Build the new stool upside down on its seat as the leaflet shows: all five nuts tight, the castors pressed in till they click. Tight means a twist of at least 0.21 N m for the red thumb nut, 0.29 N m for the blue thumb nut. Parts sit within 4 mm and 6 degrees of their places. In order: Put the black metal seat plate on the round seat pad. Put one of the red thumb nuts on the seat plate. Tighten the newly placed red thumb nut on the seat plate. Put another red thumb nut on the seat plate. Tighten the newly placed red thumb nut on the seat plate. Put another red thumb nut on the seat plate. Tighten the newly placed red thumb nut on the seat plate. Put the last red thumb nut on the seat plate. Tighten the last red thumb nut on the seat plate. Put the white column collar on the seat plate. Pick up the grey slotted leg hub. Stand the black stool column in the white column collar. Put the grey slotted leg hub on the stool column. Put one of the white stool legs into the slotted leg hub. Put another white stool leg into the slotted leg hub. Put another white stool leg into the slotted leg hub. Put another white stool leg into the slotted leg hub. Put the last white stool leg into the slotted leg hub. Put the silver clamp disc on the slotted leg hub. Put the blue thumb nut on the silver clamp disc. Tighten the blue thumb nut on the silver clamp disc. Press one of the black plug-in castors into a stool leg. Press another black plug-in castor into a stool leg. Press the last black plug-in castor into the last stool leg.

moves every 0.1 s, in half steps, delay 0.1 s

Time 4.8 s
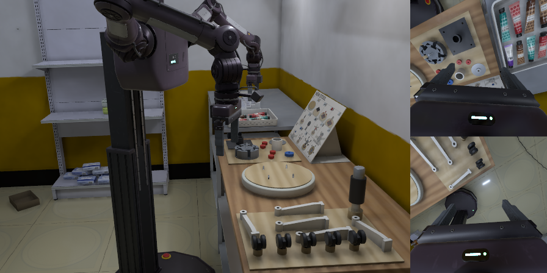C517 R514587515500600500462500408110e447485505 L561608770500600500541500591110e504493744

L462582482501538501500e499544513
L456596470500548500500e500546511
L450602459500552500500e504552510
L452600449500554500500e507552507
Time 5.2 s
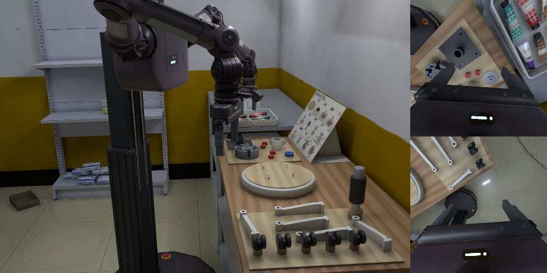C517 R514587515500600500462500408110e447485505 L552627765499600500567501574110e504501746

L457592444499554499500e511548503
L463578446500550497500e510542501
L470558453500540497500e508532500
L479538465500528497500
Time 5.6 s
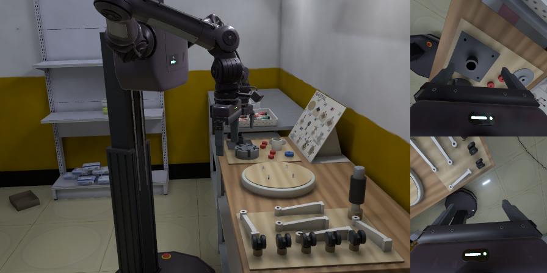C517 R514587515500600500462500408110e447485505 L544647753499600500590501543110e506511747

L486518483500516500500
L493504493
hold
hold
hold
